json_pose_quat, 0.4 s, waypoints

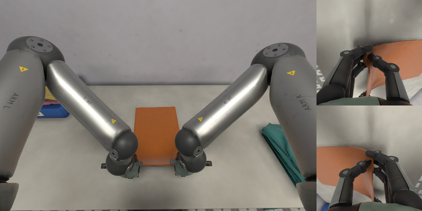R 327 -103 53, 23 0 -97, -97 0 -23, 1, tips 0 -5 142, 23 1 143, 0 14 148, -23 3 144. L 319 112 54, 23 1 -97, 97 0 23, 0, tips 0 5 143, 23 0 144, 0 -13 148, -23 -1 144. Base. Head 0 48. Camera 134 0 667, 67 0 -74, 0 -100 0
{"right": {"position": [0.327, -0.103, 0.053], "rotation": [0.082, -0.703, 0.702, -0.085], "gripper": 0.001, "thumb": [0.000, -0.005, 0.142], "index": [0.023, 0.001, 0.143], "middle": [0.000, 0.014, 0.148], "ring": [-0.023, 0.003, 0.144]}, "left": {"position": [0.319, 0.112, 0.054], "rotation": [0.081, 0.700, 0.704, 0.085], "gripper": 0.000, "thumb": [0.000, 0.005, 0.143], "index": [0.023, 0.000, 0.144], "middle": [0.000, -0.013, 0.148], "ring": [-0.023, -0.001, 0.144]}, "base": [0.000, 0.000, 0.000], "head": [-0.002, 0.837]}

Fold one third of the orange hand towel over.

{"right": {"position": [0.328, -0.104, 0.053], "gripper": 0.000, "thumb": [0.000, 0.004, 0.138], "index": [0.023, 0.001, 0.144], "middle": [0.000, 0.002, 0.144], "ring": [-0.023, 0.000, 0.143]}, "left": {"position": [0.320, 0.111, 0.055], "thumb": [0.000, -0.004, 0.138], "index": [0.023, -0.001, 0.143], "middle": [0.000, 0.000, 0.143], "ring": [-0.023, 0.000, 0.143]}}
